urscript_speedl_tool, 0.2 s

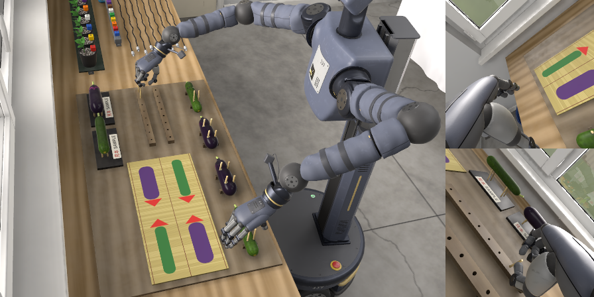R -228 1192 1592, -12 99 -8, -77 -14 -62, 5, tips 18 32 106, 18 62 108, 6 43 74, -10 40 66, -21 39 59. L 126 1069 806, 0 100 0, 94 0 34, 96, tips 15 12 123, 21 -106 124, 4 -106 125, -13 -107 122, -28 -104 102. Base. Camera 2042, 4 69 72, 100 -6 0

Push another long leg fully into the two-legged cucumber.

speedl(in_tool([-0.065, 0.060, 0.065, 0.01, -0.06, 0.31]), a=5) # right
rq_move(240) # right
set_thumb([0.000, 0.000, 0.000]) # right
set_index([0.000, 0.000, 0.000]) # right
set_middle([0.000, 0.000, 0.000]) # right
set_ring([0.000, 0.000, 0.000]) # right
set_little([0.000, 0.000, 0.000]) # right
speedl(in_tool([0.000, 0.000, 0.000, 0.00, 0.00, 0.00]), a=5) # left
rq_move(0) # left
set_thumb([0.000, 0.000, 0.000]) # left
set_index([0.000, 0.000, 0.000]) # left
set_middle([0.000, 0.000, 0.000]) # left
set_ring([0.000, 0.000, 0.000]) # left
set_little([0.000, 0.000, 0.000]) # left
set_base([0.000, 0.000, 0.00])
